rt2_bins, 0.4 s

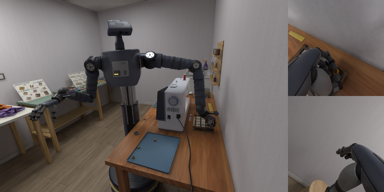R 449 -410 304, 52 -11 -85, 83 -17 53, 96, tips 15 -12 123, 21 106 124, 4 106 125, -13 107 122, -28 104 102. L 175 682 30, 12 11 -99, 66 -75 0, 3, tips 18 -35 106, 19 -61 107, 6 -45 63, -10 -43 55, -22 -42 51. Base. Camera 1161 228 644, -95 -6 -30, -4 100 -7

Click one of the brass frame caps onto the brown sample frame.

0 128 128 128 128 128 128 0 128 128 128 128 128 128 128 128 128 128 128 128 128 128 128 128 128 128 128 128 128 230 126 141 133 126 116 133 128 128 128 128 128 128 128 128 128 128 128 128
